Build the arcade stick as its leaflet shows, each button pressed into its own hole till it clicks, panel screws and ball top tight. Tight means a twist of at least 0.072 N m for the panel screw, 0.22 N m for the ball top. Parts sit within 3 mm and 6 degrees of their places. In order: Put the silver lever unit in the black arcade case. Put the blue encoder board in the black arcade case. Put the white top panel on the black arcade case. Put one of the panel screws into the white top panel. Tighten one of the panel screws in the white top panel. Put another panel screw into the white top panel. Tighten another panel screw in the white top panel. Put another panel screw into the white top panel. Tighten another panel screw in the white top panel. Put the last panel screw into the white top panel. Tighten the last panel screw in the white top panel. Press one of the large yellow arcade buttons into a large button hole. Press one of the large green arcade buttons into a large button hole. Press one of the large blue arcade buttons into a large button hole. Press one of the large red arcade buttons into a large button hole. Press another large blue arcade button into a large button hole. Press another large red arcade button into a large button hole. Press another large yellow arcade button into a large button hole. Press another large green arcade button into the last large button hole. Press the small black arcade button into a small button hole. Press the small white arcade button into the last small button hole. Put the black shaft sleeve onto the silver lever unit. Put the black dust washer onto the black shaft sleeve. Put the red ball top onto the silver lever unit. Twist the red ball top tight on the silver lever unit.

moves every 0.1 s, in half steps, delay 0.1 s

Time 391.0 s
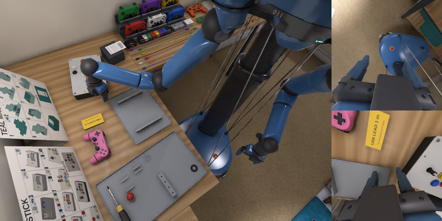C561 R435713376499600500417499556051e511678382 L639756313500600500411500546094e674673381

R523500376
R531500379
R540500383
R545500383500498500500
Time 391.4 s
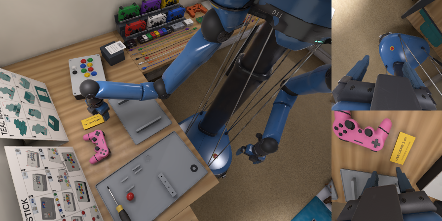C561 R440713349500600500417500556051e514678372 L639756313500600500411500546094e674673381

R551500386
R557498391
R564500393
R570500397
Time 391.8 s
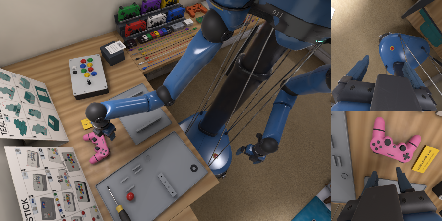C561 R452713324499600500417499555051e518678363 L639756313500600500411500546094e674673381

R576500401
R582498407
R588498412
R592500417
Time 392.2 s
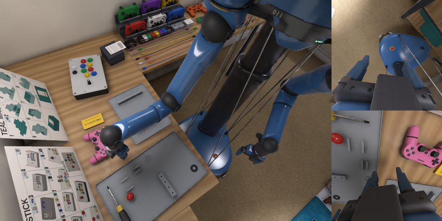C561 R469713302499600500417499555051e524678355 L639756313500600500411500546094e674673381

R596500421
R601500428
R605500435
R607500441499498498500
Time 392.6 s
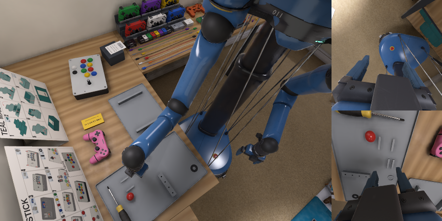C561 R490713284499600500417499555051e532678348 L639756313500600500411500546094e674673381

R611498445
R613498451
R617500459
R619500465
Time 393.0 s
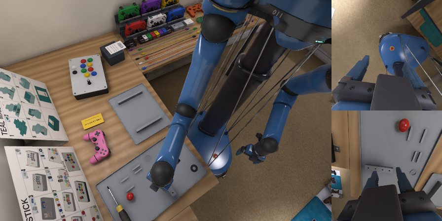C561 R515713272499600500416500555051e540678344 L639756313500600500411500546094e674673381

R620500472
R621498479
R622500489
R613506507
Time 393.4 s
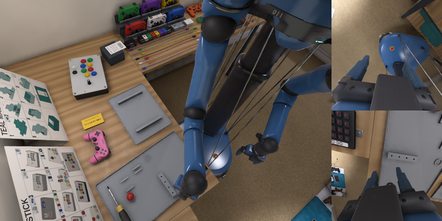C561 R542713265499600500416500555051e550678342 L639756313500600500411500546094e674673381

R575522552
R532536594
R506538613
R496534610
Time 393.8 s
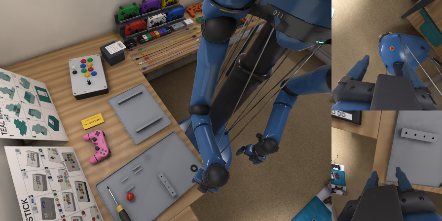C561 R559718275499600500416500555051e556683352 L640756313500600500411500546094e674673381

R495532578
R497528539
R500516513
R501506502
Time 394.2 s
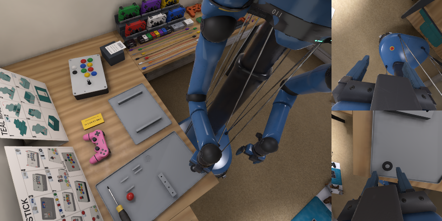C561 R558725293500600499416500555051e555688370 L639756313500600500411500546094e674673381

R500502500
R498500501500498500500
hold
hold
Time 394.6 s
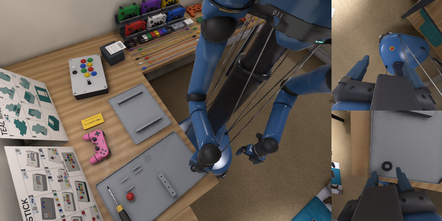C561 R558726293500600500416500554051e556688371 L639756313500600500411500546094e674673381

R500510500
R500524500
R501540502
R501548502500502500500
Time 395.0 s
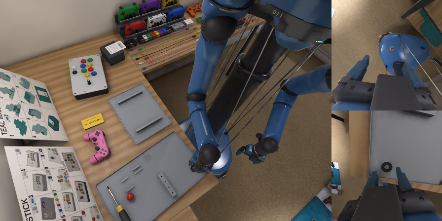C561 R558728293500600500416500554051e555688371 L639756313500600500411500546094e674673381

R500538500
R500524500500500500477
R500512500
R500504500
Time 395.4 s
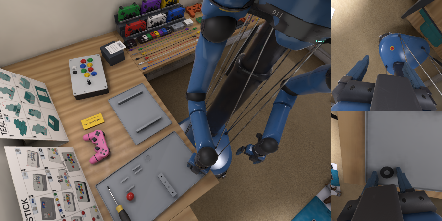C561 R558736293500600500416500554051e555688373 L639756313500600500411500546094e674673381

hold
hold
hold
R500498500
R500488500
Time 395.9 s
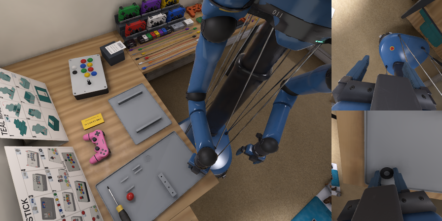C561 R558737293500600500416500554037e555688373 L639756313500600500411500546094e674673381

R500470500
R500442497
R501424486
R502432446
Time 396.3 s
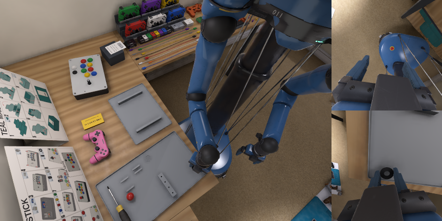C561 R558728293500600500416500554037e555688372 L639756313500600500411500546094e674673381

R502452407
R504460390
R504462397
R503470426
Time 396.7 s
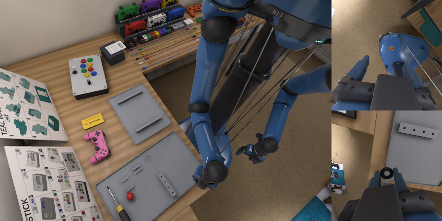C561 R559717273500600501416500554037e556683352 L639756313500600500411500546094e674673381

R501480455
R500488479
hold
hold
